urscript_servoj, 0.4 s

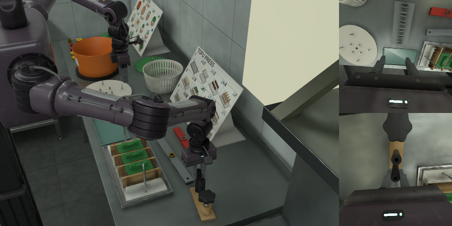R joints 83 39 -111 79 -64 -1 41, 526 -248 88, 1 0 -100, -100 1 -1, 21. L joints 115 62 -124 119 -74 4 -37, 410 281 231, 0 0 -100, -1 -100 0, 56. Torso joints 883. Base. Camera 124 -1076 1008, 28 77 -58, 94 -35 -2
servoj([1.4534, 0.6849, -1.9366, 1.3727, -1.1138, -0.0112, 0.7145]) # right
rq_move(207) # right
servoj([2.0106, 1.0908, -2.1618, 2.0717, -1.2990, 0.0752, -0.6439]) # left
rq_move(124) # left
set_torso([0.883])
set_base([0.000, 0.000, 0.0000])

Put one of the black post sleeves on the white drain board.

servoj([1.5072, 0.7197, -1.9099, 1.4360, -1.1780, -0.0032, 0.7360]) # right
rq_move(232) # right
servoj([2.0335, 1.1934, -2.1776, 2.0364, -1.3362, 0.0655, -0.7763]) # left
set_base([0.000, 0.000, 0.0001])
